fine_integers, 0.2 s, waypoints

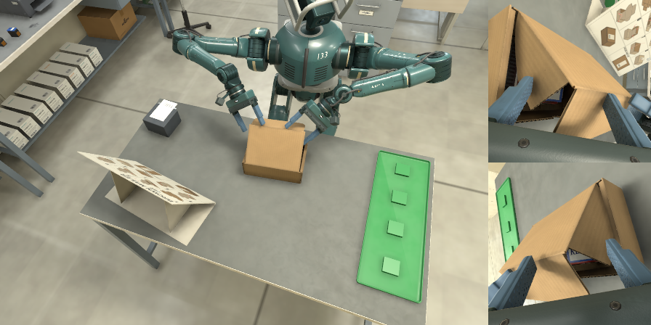R 448 -155 177, 51 51 -69, -5 -79 -62, 85. L 451 10 163, 50 -66 -56, -13 -70 71, 86. Base. Camera 1176 68 1059, -52 -20 -83, -23 97 -9
44765,-15520,17741,-24154,2916,-6339,8492,45061,1049,16307,22473,1127,6697,8560,0,0,0

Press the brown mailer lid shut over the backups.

45516,-16102,17872,-25712,3975,-5582,8492,45271,1092,16105,22561,1200,6688,8487,17,7,0
